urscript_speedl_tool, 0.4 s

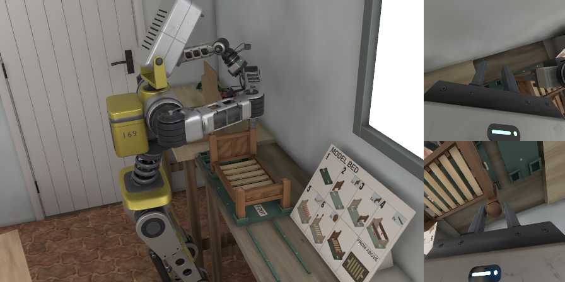R 120 732 1632, 0 100 0, -5 0 100, 37. L 140 618 1797, 63 76 -16, -24 0 -97, 33. Base. Camera 933, -3 44 90, 100 6 0

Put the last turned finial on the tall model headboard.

speedl(in_tool([0.000, 0.001, 0.000, 0.00, 0.01, -1.97]), a=5) # right
rq_move(175) # right
speedl(in_tool([0.000, 0.000, 0.000, 0.00, 0.00, 0.00]), a=5) # left
rq_move(179) # left
set_base([0.000, 0.000, 0.000])
